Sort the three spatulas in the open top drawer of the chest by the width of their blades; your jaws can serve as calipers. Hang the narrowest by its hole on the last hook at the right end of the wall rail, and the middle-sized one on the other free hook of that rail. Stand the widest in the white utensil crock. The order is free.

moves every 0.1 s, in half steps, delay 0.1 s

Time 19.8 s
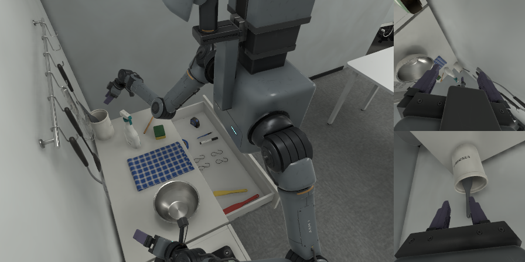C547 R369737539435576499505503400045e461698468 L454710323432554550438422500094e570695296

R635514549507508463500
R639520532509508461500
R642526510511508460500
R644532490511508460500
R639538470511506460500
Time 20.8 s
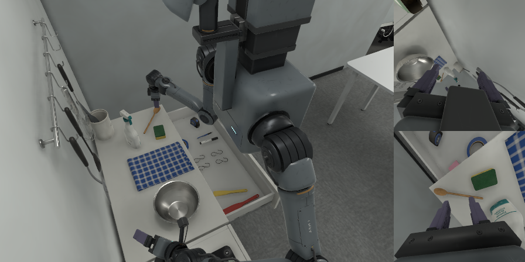C547 R442753535498598520502520402045e522714476 L454710323432554550438422500094e570695296

R612552427501500474500e613474504
R611552425501500476500e605468505
R607552424499500478500e595466500
R605554420497500480500
R600554419496500482500
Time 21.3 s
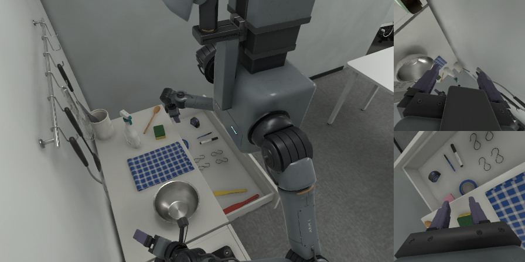C547 R472767515520596521506520402045e550705478 L454710323432554550438422500094e570694296

R598554417494502483500
R596554413494502485500
R594554413494502487500
R591554412495502489500
R587554406493500491500
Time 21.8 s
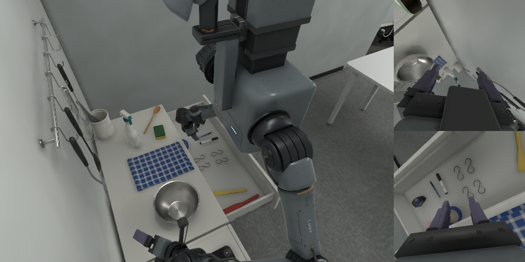C547 R499782491534592517508515401045e565696479 L454710323432554550438422500094e570694296

R584552404493500491500
R582552405493500493500
R582552405493500493500
R584550402493500495500
R582546401492500497500
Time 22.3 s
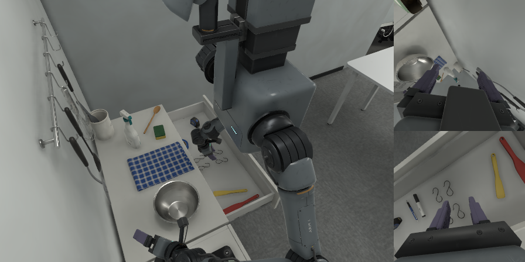C547 R523797465541590512509509401045e568692482 L454710323432554550438422500094e570694296

R584544400492498499500
R583544396492498499500
R578540403492498499500
R560530422492500501500
R544522448494500501500
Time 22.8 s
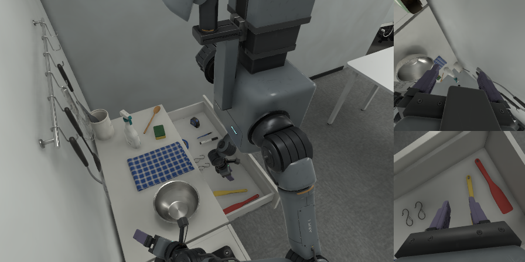C547 R543808441542590507510503401045e567694478 L454710323432554550438422500094e570694296

R523512475
hold
hold
hold
R498518502
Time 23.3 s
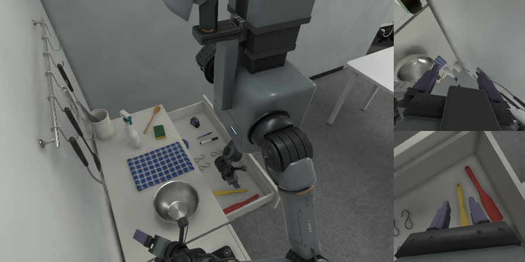C547 R549811434542591505510500401045e567694475 L454710323432554550438422500094e570694296

R496540502
R494564503
R495580505
R496576502
R498562500
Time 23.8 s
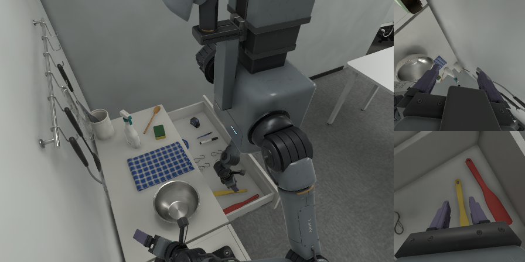C547 R548827435542591505510500401045e558702467 L454710323432554550438422500094e570695296

R500546500
R500532502
R500516500
R500506500
hold
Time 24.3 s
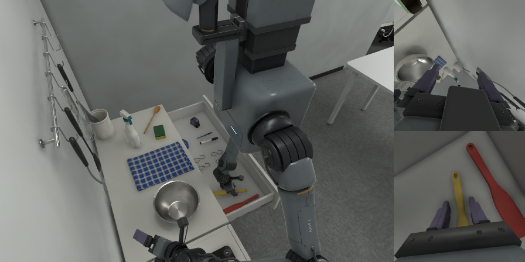C547 R548836435542591505510500401045e552705464 L454710323432554550438422500094e570694296

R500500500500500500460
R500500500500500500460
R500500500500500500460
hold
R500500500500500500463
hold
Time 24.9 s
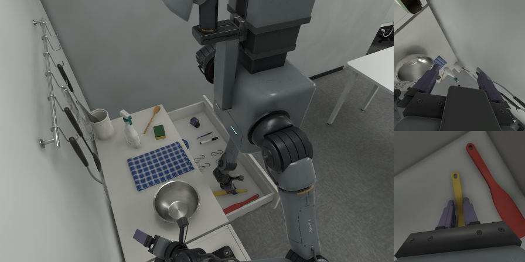C547 R548836435542591504510500401011e552705464 L454710323432554550438422500094e570694296

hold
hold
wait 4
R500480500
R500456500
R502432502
